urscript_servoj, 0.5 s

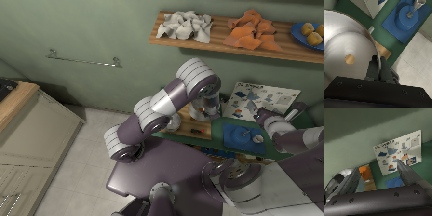R joints 40 -14 32 136 -52 -41 -155, 403 -324 449, 87 -5 -50, -7 -100 -2, 94. L joints -44 52 -7 109 43 6 127, 408 -168 244, 22 -31 -92, -82 -58 0, 9. Torso joints 888. Base. Camera 5 21 927, 46 16 -87, 32 -95 0
servoj([0.6956, -0.2504, 0.5499, 2.3785, -0.9058, -0.7157, -2.6993]) # right
rq_move(0) # right
servoj([-0.7690, 0.9061, -0.1234, 1.8950, 0.7520, 0.1036, 2.2224]) # left
rq_move(231) # left
set_torso([0.888])
set_base([0.000, 0.000, 0.0000])

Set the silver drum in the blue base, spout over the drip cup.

servoj([0.7006, -0.2489, 0.5499, 2.3786, -0.9105, -0.7190, -2.6985]) # right
servoj([-0.7754, 0.9097, -0.1382, 1.9132, 0.6796, 0.0868, 2.2946]) # left
rq_move(255) # left
set_base([-0.008, -0.074, 0.0000])
